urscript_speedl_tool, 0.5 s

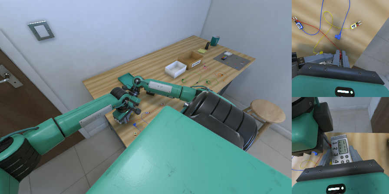R -134 614 414, -45 64 -62, -80 1 59, 60. L -116 617 358, 1 100 -2, -59 -1 -81, 7. Camera 642, 0 75 66, 100 0 0

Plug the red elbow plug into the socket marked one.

speedl(in_tool([-0.001, -0.005, 0.000, 0.03, -0.01, -0.01]), a=5) # right
rq_move(140) # right
speedl(in_tool([-0.008, 0.001, 0.001, 0.00, -0.02, -0.01]), a=5) # left
rq_move(254) # left
